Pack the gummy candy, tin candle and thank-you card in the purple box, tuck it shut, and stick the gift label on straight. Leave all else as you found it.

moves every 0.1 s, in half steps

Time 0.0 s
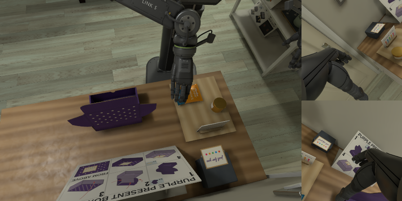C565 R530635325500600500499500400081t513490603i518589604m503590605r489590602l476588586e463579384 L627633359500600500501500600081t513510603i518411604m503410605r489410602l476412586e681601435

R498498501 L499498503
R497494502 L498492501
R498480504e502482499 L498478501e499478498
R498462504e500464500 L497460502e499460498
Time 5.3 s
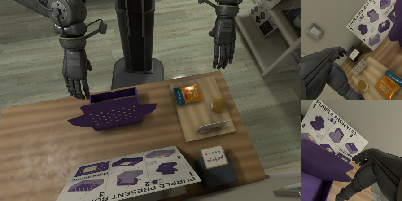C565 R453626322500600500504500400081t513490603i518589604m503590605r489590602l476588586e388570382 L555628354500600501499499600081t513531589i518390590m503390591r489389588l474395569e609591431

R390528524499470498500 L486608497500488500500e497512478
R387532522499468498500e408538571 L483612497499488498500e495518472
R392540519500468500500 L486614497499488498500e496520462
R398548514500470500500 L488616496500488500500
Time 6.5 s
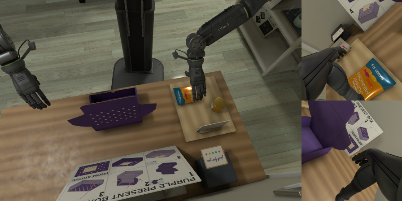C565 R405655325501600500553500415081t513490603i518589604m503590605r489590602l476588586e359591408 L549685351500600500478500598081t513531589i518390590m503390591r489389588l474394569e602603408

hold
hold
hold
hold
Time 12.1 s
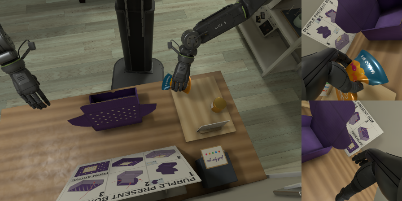C565 R405655325500600500554500416081t513490603i518589604m503590605r489590602l476588586e359591409 L530678351504600496535503594039t513490605i517438606m503440605r489443602l477443592e599601402

L405490482498546497500e449486426
L404492481498546497500e441486424
L403492479498546497500e437482426
L405494478496546498500e429480428
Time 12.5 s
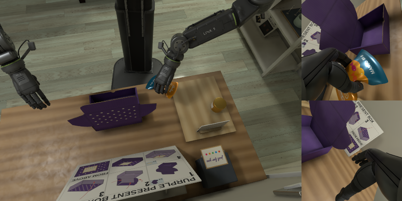C565 R405655325500600500554500416081t513490603i518589604m503590605r489590602l476588586e359591409 L513677347505600494560502580039t513490605i517438605m503440605r489443602l477443592e589599389

L405496475496546498500e425480430
L406498472496546498500e416474434
L408500471498546497500e408472437
L408502468498546497500e399468441
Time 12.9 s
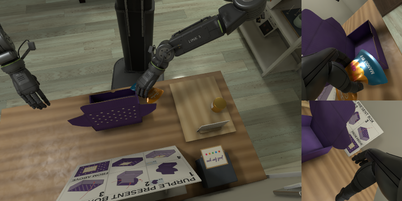C565 R405655325500600500554500416081t513490603i518589604m503590605r489590602l476588586e359591409 L496677342505599491580502560038t513490605i517438605m503440605r489443602l477443592e575594377

L410504467498546497500e393468447
L414506467496546498500e389468455
L428504472497538499500e400468467
L445502480497528499500e411472476
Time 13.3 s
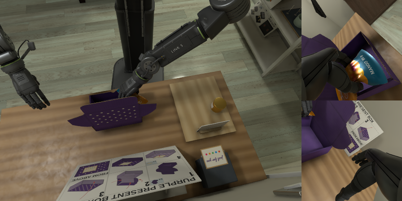C565 R405655325500600500554500416081t513490603i518589604m503590605r489590602l476588586e359591409 L481678336504599488593500536038t513490605i517438605m503440605r489443602l477443592e556588369

L457502483497522499500e417468484
L464502486499520498500e419474488
L469500487497516499500e432478493
L480498492e459488497
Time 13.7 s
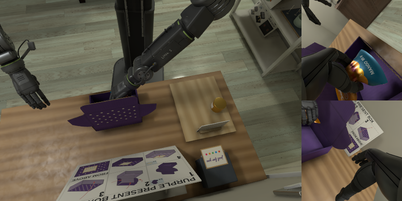C565 R405655325500600500554500416081t513490603i518589604m503590605r489590602l476588586e359591409 L474679333503599487597500523038t513490605i517438605m503440605r489443602l477443592e542583366

Le482498498
hold
hold
hold
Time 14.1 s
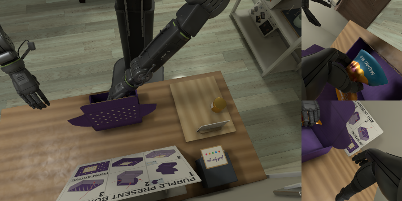C565 R405655325500600500554500416081t513490603i518589604m503590605r489590602l476588586e359591409 L472679332503599486598500522038t513490605i517438605m503440605r489443602l477443592e540582366

hold
L499538498
L497578492e516600491
L498606494e521638495
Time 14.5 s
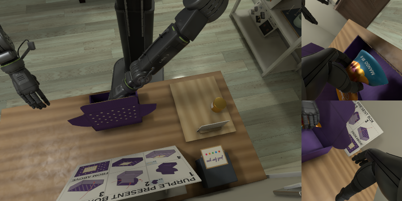C565 R404655326500600500554500416081t513490603i518589604m503590605r489590602l476588586e359591409 L472685331503599487598500522038t513490605i517438605m503440605r489443602l477443592e540589365

Re502500496 L502608496e522640504
L504590499e518618512
L504566502e513588515
L505542504t500501500i501496501m500495501r500495501l500495501
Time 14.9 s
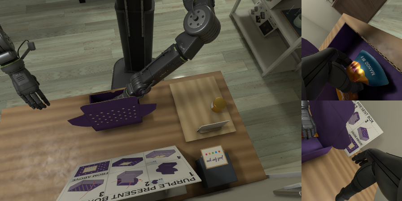C565 R405655325500600500554500416081t513490603i518589604m503590605r489590602l476588586e359591409 L472701330503599487598500522038t513490605i517438605m503440605r489443602l477443592e544610367

Lt499507500i501488501m500486501r500484501l500485500
Lt500511500i500483500m500481500r501480500l499478498
Lt500510500i500486499m500485499l500484497
Lr500489499l501492498
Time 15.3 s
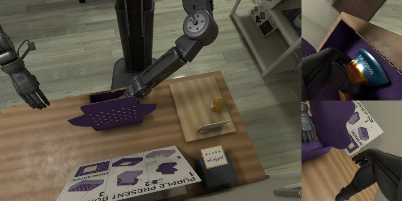C565 R405655325500600500554500416081t513490603i518589604m503590605r489590602l476588586e359591409 L472704330503599487598500522065t513500605i518422606m503422606r490424603l476423591e544613367

R502498503 Ll501496498
Ll500497499
hold
hold
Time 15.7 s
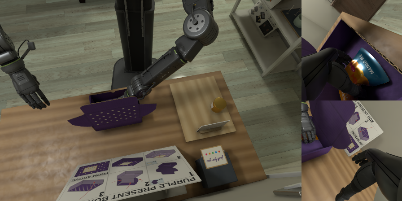C565 R405655326500600500554500416081t513490603i518589604m503590605r489590602l476588586e359591409 L472704330503599486598500522071t513503605i518420605m503419605r489419603l477419590e544613367

hold
hold
L502498506
hold
hold
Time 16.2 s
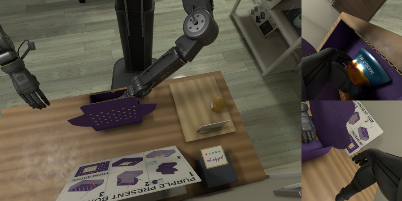C565 R405655325500600500554500416081t513490603i518589604m503590605r489590602l476588586e359591409 L472704330503599486598500522071t513503605i518420605m503419605r489419603l477418589e544613367

hold
L502454506t500503500i500496500m500497500r500497500l500497499e526484502
L502410511m500496500r500496500
L511382519500494500500t500503500
